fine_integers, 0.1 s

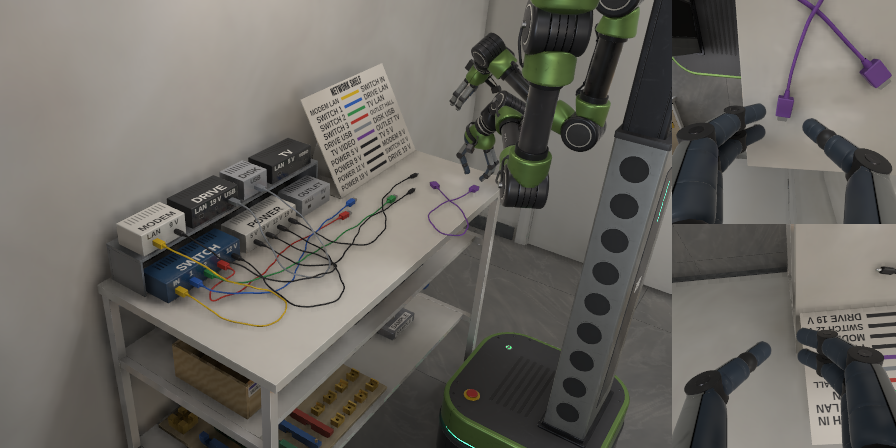R 497 -278 970, 44 0 -90, -1 100 0, 25, tips 0 -21 146, 12 20 146, -12 21 147. L 340 -105 844, 0 -8 -100, 100 0 0, 36, tips 0 27 145, 12 -26 146, -12 -26 147. Base. Camera -381 1652 1764, 49 -71 -51, -81 -58 3
49725,-27774,96999,-81,26814,-25,2471,0,-2131,14561,1151,2047,14648,-1152,2052,14674,33993,-10457,84434,21792,21748,-880,3551,0,2705,14502,1151,-2559,14641,-1151,-2553,14661,0,0,0

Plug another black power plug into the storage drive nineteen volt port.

49722,-27763,97006,-86,26814,-46,2489,0,-2102,14568,1152,2054,14654,-1151,2025,14669,34007,-10435,84712,21807,21757,-873,3556,0,2713,14497,1152,-2630,14652,-1151,-2579,14685,1,-10,-2
